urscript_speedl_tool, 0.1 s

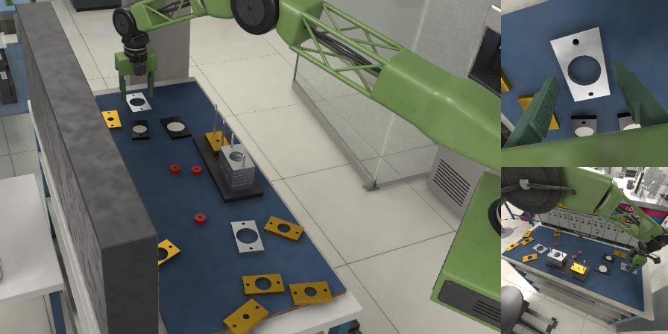R -251 931 1490, 0 100 0, 90 0 44, 70. Base. Camera 973, 6 62 79, 100 -9 0

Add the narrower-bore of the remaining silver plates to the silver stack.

speedl(in_tool([-0.001, -0.001, 0.063, 0.00, 0.00, 0.00]), a=5)
rq_move(83)
set_base([0.000, 0.000, 0.00])
